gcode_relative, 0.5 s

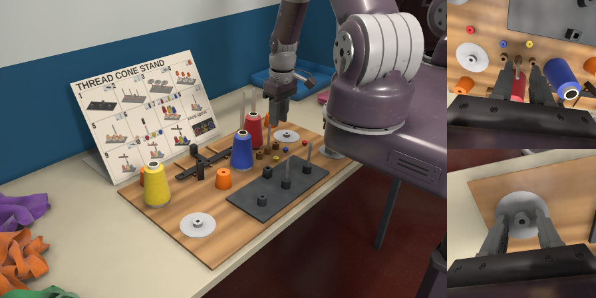R 304 -219 28, -1 0 -100, -1 100 0, 46. L 416 -60 142, -2 1 -100, 0 100 1, 28. Base. Camera -178 746 656, 61 -59 -53, -70 -71 0

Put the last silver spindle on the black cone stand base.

T2 G91 G1 X24.6 Y-0.7 Z-2.3
